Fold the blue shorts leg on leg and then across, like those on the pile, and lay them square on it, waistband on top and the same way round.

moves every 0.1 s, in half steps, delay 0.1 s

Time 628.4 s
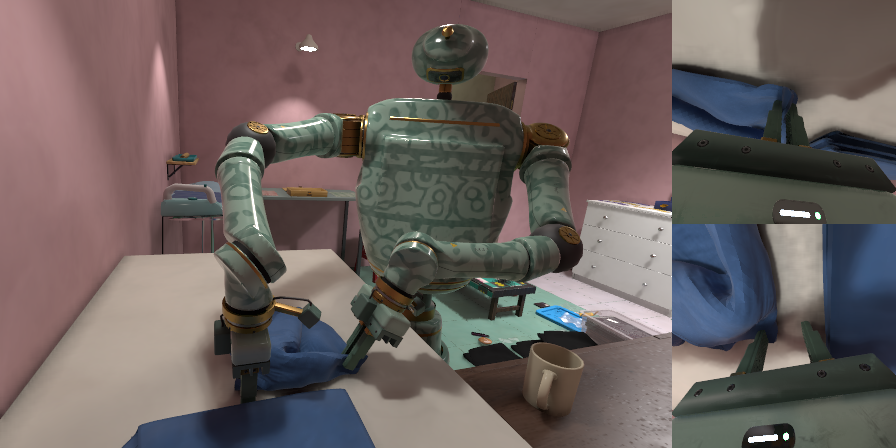C513 R472593364495599515531515406047e460505418 L509594386452588491532508406008e606541409

R500500500
R500502500
R500504500
R500504500
R500504500
R500504500
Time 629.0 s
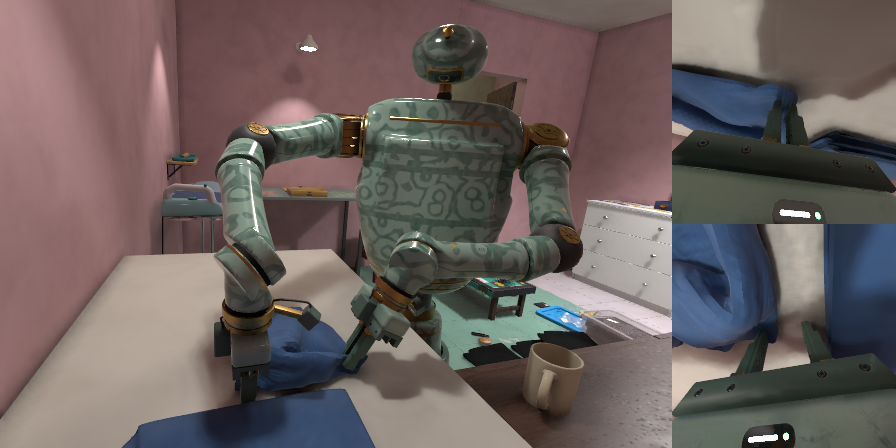C513 R472594364495599515531516406048e460506418 L509594386452588491532508406008e606541409

R500504500
R500504500
R500504500
hold
hold
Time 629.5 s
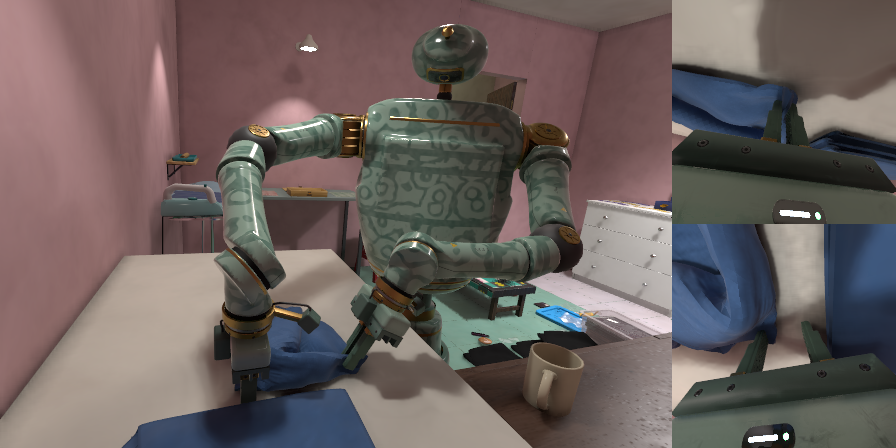C513 R472595364495599515531516406047e460506418 L509594386452588491532508406008e606541409

hold
R500502500 L501498502
L503496503
R500504500 L503494503502502499500
L504492502503502497500
L508494501
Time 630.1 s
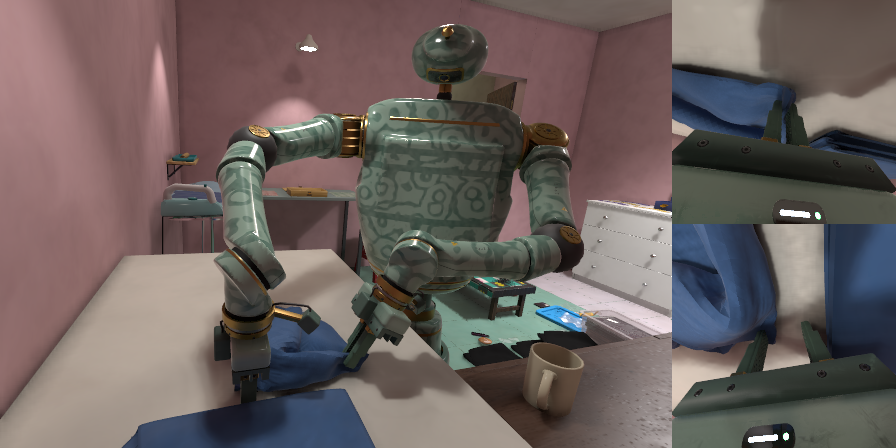C513 R472595364495599515531515406047e460506418 L510592386453588492532509406008e606541408

L513498503
L514500504
L514500504
L514500504
L517500505
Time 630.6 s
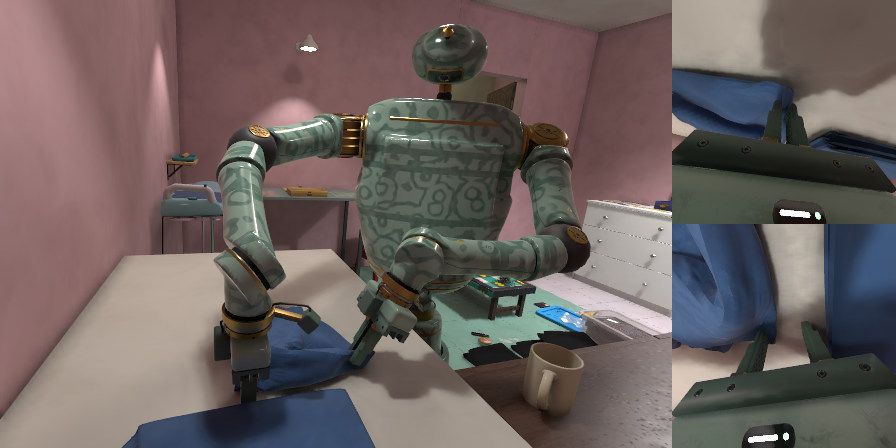C513 R472595364495599515531515406047e460506418 L513592387453588493532509406008e610541408

L517500505
L514498504
L514500504
L513500503
L508500501
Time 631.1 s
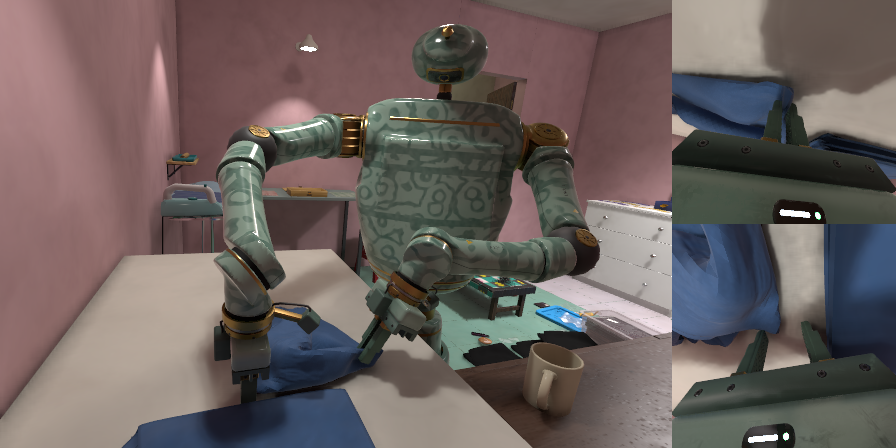C513 R472595364495599514531515406047e460506418 L517592389454588493532509406008e614542407

hold
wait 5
L500500497
hold
hold
hold
